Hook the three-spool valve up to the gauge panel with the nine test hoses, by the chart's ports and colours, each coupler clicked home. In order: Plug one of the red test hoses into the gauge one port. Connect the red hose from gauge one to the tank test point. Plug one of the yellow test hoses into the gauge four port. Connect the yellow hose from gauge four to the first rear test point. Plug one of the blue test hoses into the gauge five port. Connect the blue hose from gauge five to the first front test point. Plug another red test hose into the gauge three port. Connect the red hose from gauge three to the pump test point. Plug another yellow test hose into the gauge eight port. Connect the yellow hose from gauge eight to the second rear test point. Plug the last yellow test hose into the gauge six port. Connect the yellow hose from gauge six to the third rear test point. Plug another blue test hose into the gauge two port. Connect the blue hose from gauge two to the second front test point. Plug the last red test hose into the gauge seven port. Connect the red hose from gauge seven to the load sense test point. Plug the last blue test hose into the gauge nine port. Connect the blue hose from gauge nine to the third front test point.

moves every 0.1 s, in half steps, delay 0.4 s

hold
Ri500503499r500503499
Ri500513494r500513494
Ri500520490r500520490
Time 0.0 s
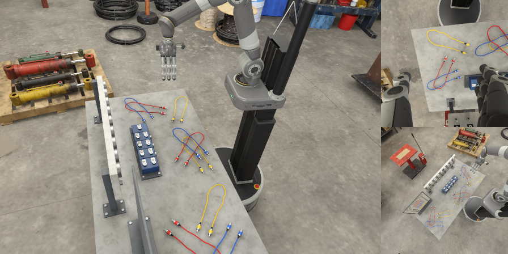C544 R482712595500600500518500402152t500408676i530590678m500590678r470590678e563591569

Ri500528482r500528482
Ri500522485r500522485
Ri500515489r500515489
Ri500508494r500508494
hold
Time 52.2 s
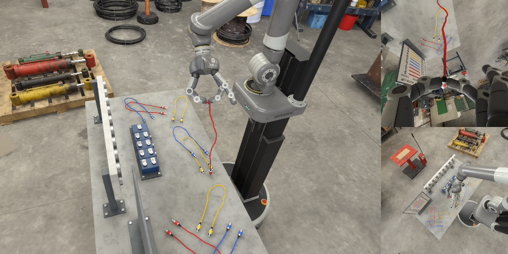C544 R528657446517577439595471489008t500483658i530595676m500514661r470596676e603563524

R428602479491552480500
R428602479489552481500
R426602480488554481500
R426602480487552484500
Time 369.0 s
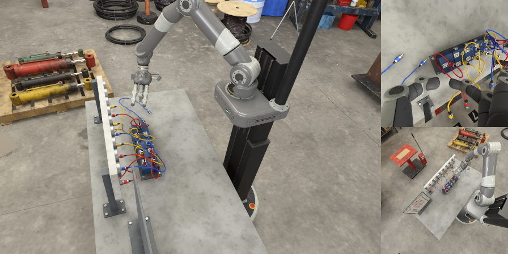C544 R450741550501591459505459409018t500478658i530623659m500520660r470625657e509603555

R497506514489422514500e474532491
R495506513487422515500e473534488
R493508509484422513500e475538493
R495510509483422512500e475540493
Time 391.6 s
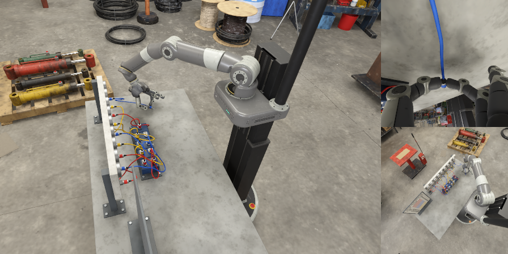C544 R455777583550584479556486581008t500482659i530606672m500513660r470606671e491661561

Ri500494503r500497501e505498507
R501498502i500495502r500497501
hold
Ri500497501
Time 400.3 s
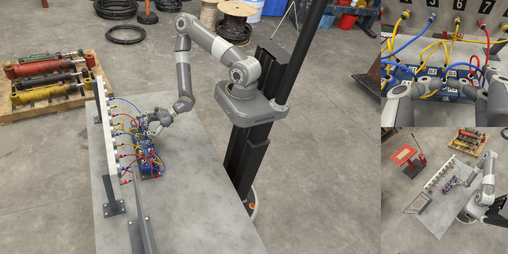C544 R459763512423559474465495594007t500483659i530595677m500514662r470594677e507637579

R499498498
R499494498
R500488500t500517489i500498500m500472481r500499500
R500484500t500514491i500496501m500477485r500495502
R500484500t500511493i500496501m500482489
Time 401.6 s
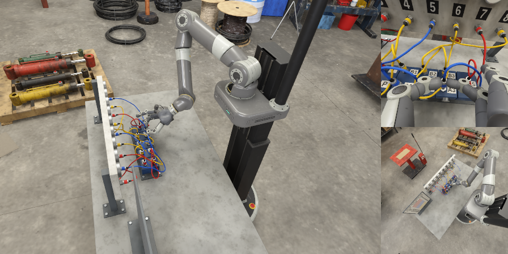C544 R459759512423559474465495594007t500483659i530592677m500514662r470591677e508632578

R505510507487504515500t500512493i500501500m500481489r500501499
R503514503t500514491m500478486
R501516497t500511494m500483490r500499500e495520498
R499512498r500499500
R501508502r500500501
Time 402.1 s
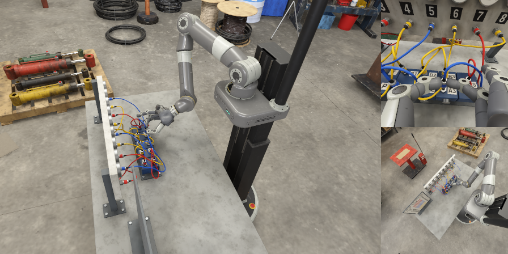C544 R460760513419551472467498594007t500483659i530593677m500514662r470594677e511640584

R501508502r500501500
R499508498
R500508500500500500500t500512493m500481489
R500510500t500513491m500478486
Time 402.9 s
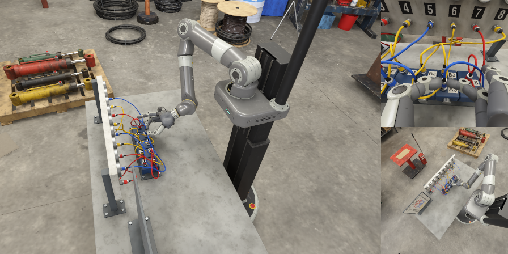C544 R460763513417549472467499595007t500483659i530594677m500514662r470594677e511647585

R500504500
R500498500
R500494500
R500490500t500519487m500470478
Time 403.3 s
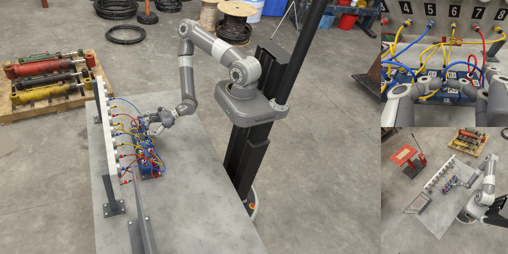C544 R460763513417548472467499595007t500483659i530594677m500514662r470594677e511647585

R500484500t500516490i500497501m500474483r500497501
R500482500t500513492i500495502m500479487r500495502
R500488500t500511493i500496501m500482489r500496501
R499494498i500499500r500499500
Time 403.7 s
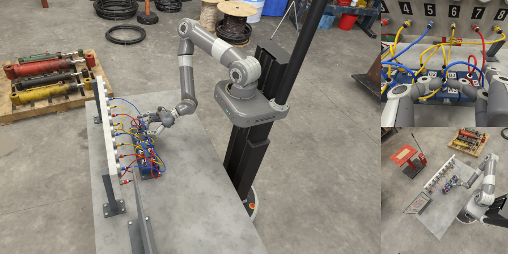C544 R460763513418549472467500595007t500483659i530594677m500514662r470594677e511646585

Ri500502499r500502499
R500498500
Ri500503499r500503499
hold
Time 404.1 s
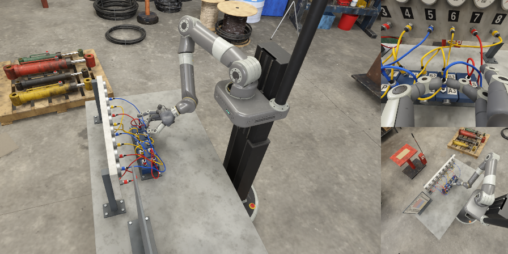C544 R460760513418549472468500595007t500483659i530590678m500514662r470590678e511643585

hold
R497500499499500503500
R497502499
R497510499498500501500
R500516500
R500514500
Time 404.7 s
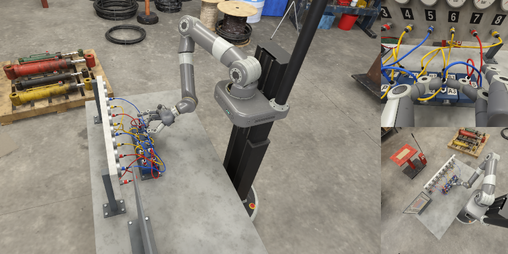C544 R460760513418549472467500595007t500483659i530593677m500514662r470593677e512642585

R502508499
R504504494
R505502491
R505500491
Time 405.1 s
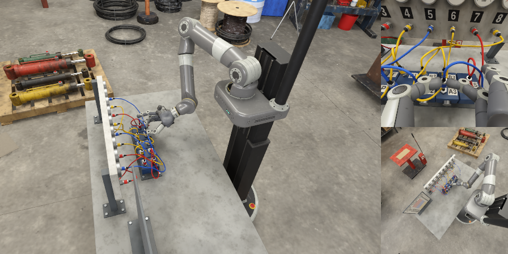C544 R459761513417548471467500595007t500483659i530593677m500514662r470593677e511645586

R504500494
R500500500
R496498506
R495498509
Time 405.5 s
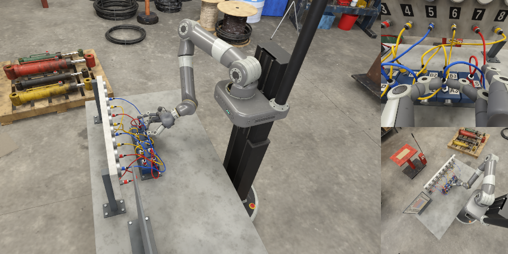C544 R460763512417548471467500595007t500483659i530593677m500514662r470594677e511647586

R497500508
R497502503
R498502501
R500504500
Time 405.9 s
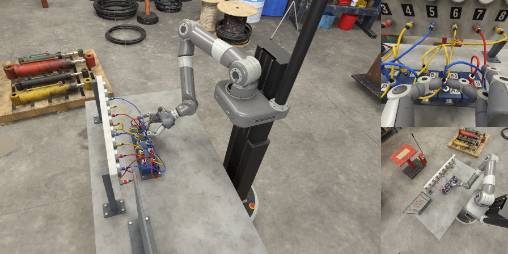C544 R460763512417548471467500595007t500483659i530593677m500514662r470594677e511647586

R500506500
R500508500
R500506500
Rt500513492i500501499m500479487r500501500
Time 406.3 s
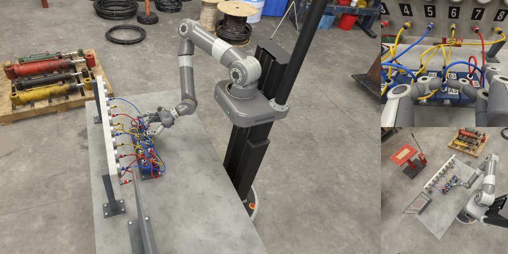C544 R459763513417548471467500595007t500483659i530593677m500514662r470594677e511647586

R500504500t500515491m500477485
Rt500516489m500474482
Rt500518488i500501500m500471480
Rt500521486m500468476
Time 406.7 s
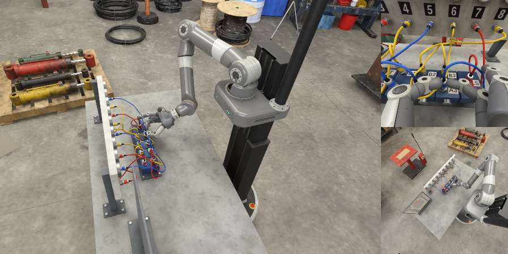C544 R459764513417548471467500595007t500483659i530594676m500514662r470594676e511648586

R502506499
R503510501
R503512501
R502512499
R503510501
Re497504497
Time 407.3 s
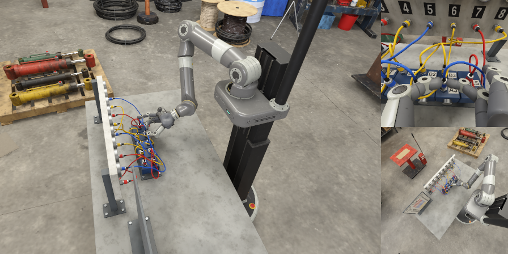C544 R459764513417547471467500595007t500483659i530595676m500514662r470595677e511648586

hold
hold
R502506499t500519487i500502499m500470479r500503498
R502502499t500511492i500514493m500482488r500514492
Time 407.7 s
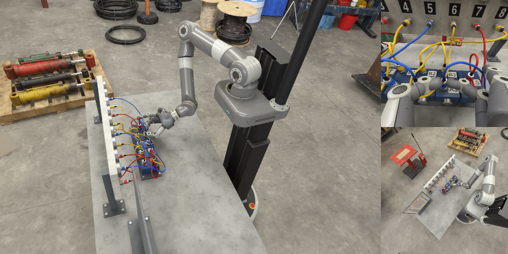C544 R459765513417547471467500594007t500483659i530595676m500514662r470595676e511650586

R502500499t500501497i500524486m500497496r500517491
R500498500t500498498i500522486m500503498r500522486
R493494499501500497500t500497498i500518486m500504498r500518487
R483492496503500497500i500506494
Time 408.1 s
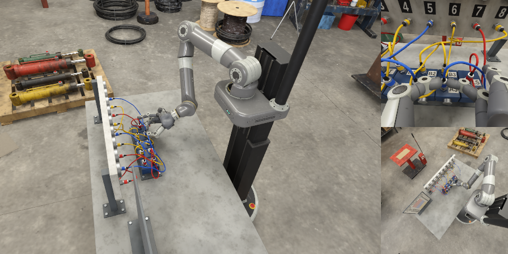C544 R459765513417547471467500595007t500483659i530596676m500514662r470596676e511649586

R488494497t500498500i500505496m500502500r500507494
Rt500500501i500505496
R500498500i500508493
Rt500505501i500504496m500497501r500501499
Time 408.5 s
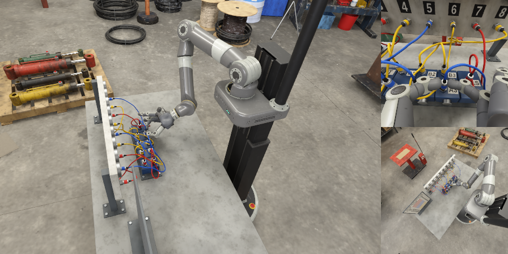C544 R458764513417549472468500595011t500482657i530619662m500516660r470620661e511648586

Rt500505500i500502498m500496501
Rt500505500m500495501
Rt500504500m500495500
Rt500501500m500494500
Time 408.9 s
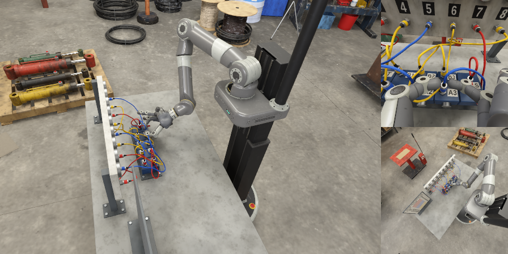C544 R457764512418549472468500595013t500481658i530624658m500517660r470624657e510646584

Rt500502498i500499501m500495497r500499501
Rt500508495i500494505m500485491r500494505
Rt500515490i500493506m500476483r500493506
Rt500517489i500493506m500473481r500492506
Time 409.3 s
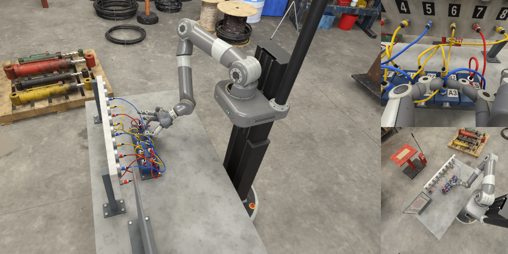C544 R457764512418549472468500595004t500485658i530625657m500513661r470625657e510646584

R500506500i500492506r500492506
R500510500t500518489i500492506m500473481r500492506
R503514501i500492506m500473480r500492505
R501518502i500492505r500492505
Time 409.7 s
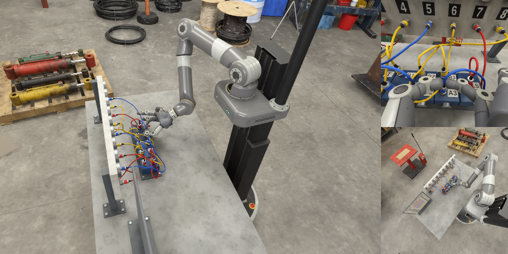C544 R457764512418549472467500595001t500486657i530619661m500510659r470619661e510646584

R501520502i500492505r500492505
R501522502m500473481r500492505
R499518503i500493504r500492505
R502518504r500492504
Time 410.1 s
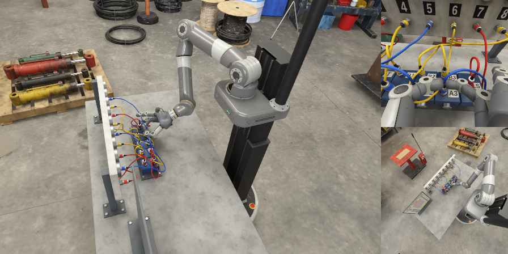C544 R457764512417549472467500594000t500487656i530611668m500510659r470610668e509647584

hold
Ri500497501r500496502
hold
Ri500497501r500498501
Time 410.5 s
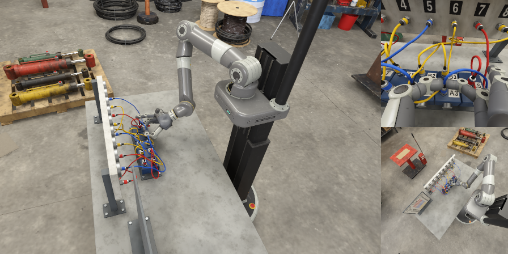C544 R457766512417549472467499594000t500487656i530603673m500510658r470601674e509648584

Ri500496501
R502512504
R502506504
R502500506
R502494506
R502494504
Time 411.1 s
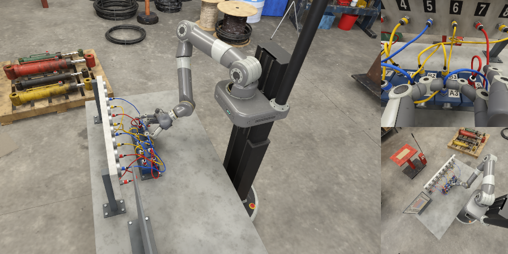C544 R457766512418549472467499594000t500487656i530596676m500510658r470595676e509648584

hold
R503496501500500500500
hold
hold
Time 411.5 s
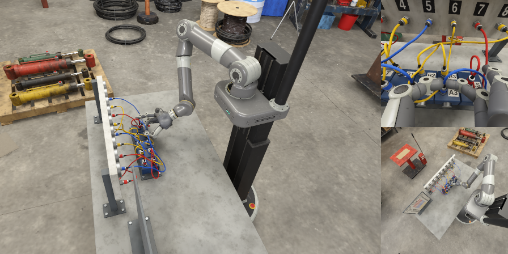C544 R457765512418550472468500595000t500487657i530594676m500510659r470595676e509647584

Rt500512493i500508497m500480487r500508496
Rt500500498i500516491m500496496r500517491
Rt500492501i500522487m500508500r500523486
Rt500491501m500510500r500520486
R500498500t500492501i500513491m500510501r500514490
Rt500496500i500509493m500505501r500509492
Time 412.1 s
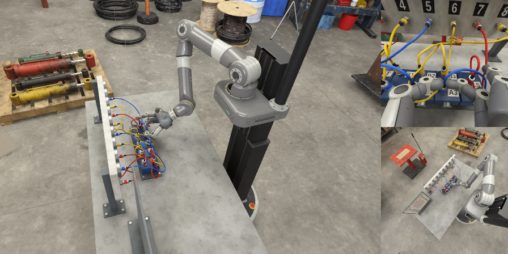C544 R457765512418550472468500595000t500487657i530596675m500510659r470596676e510647584

Rt500499500i500508494r500505496
R504498500m500499500
R518480505e508478503
R531460511498500496500e521454508
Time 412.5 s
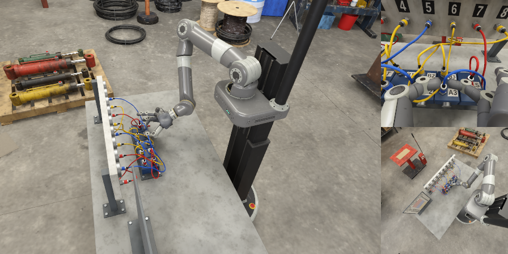C544 R457764512418550472468500595016t500479658i530617663m500519660r470620661e510647584

R530446509488500483500e545418518
R523440503480498469500e564386516
R518438501477498462500t500493500m500507500e567370499
R514436498477498458500t500485501m500515500e565368478
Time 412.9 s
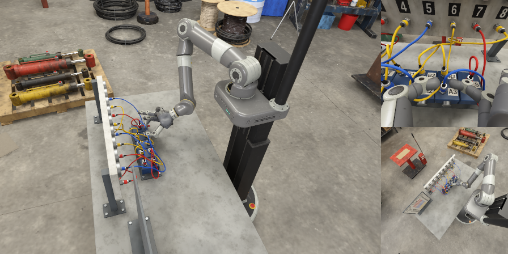C544 R459763513418550472468500595018t500478658i530625657m500520660r470625657e510645585

R511434495480498459500e564376468
R512430502488500472500m500510500
R513426510
R515428515499498498500e576432484
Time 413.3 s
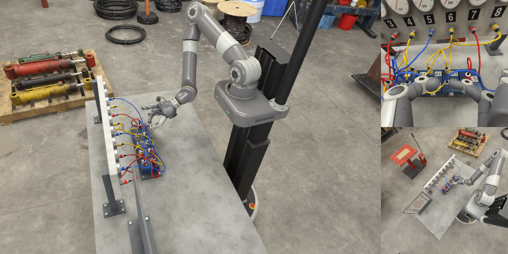C544 R464750514429561465469518593019t500478658i530625657m500520660r470625657e522623587

R516434517t500499499e576446489
R510450513e566468502
R507468510
R501484508
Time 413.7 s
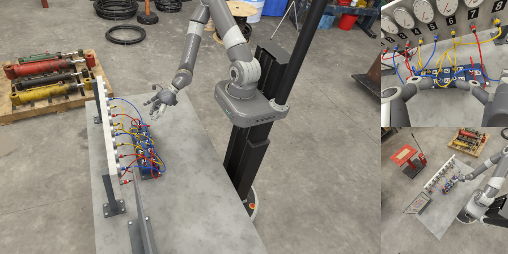C544 R468735514442570459475532591046t500464658i530625657m500534660r470625657e537600581

R499492503
hold
R500498500499500498500
hold
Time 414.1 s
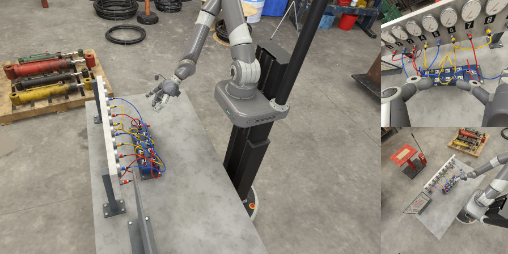C544 R471724517442570459474532591048t500463658i530625657m500535660r470625657e550591579

hold
hold
hold
hold
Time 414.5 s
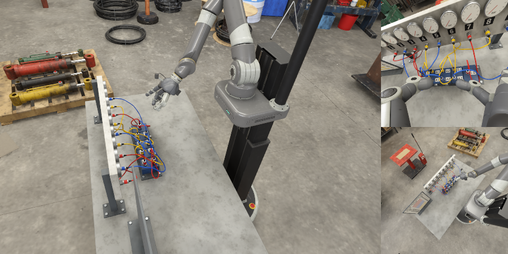C544 R470723517443571458474533591048t500463658i530625657m500535660r470625657e552591580

hold
hold
hold
hold
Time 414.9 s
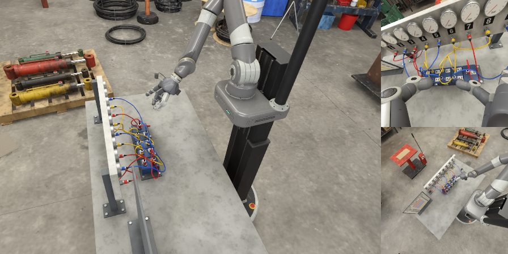C544 R470723517443571458474533591048t500463658i530625657m500535660r470625657e553591580

hold
hold
hold
hold
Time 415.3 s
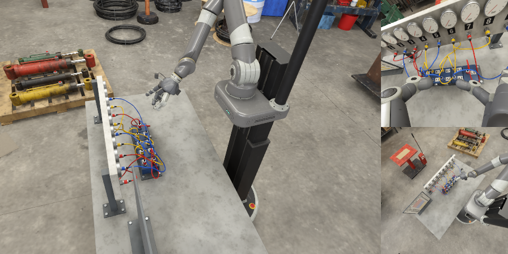C544 R470723517443571458474533591048t500463658i530625657m500535660r470625657e553591580

done
